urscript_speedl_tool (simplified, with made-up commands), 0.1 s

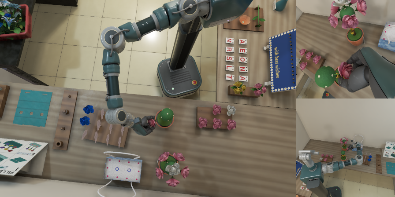R 23 964 102, 67 59 44, 18 45 -87, 13, tips 15 26 124, 15 64 126, 7 44 68, -10 42 60, -21 41 54. Base. Camera 1238, 0 97 22, 100 0 0

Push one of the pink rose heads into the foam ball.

speedl(in_tool([0.011, -0.006, 0.016, 0.00, 0.00, 0.00]), a=5)
rq_move(254)
set_thumb([0.000, 0.000, 0.000])
set_index([0.000, 0.000, 0.000])
set_middle([0.000, 0.000, 0.000])
set_ring([0.000, 0.000, 0.000])
set_little([0.000, 0.000, 0.000])
set_base([0.000, 0.000, 0.00])
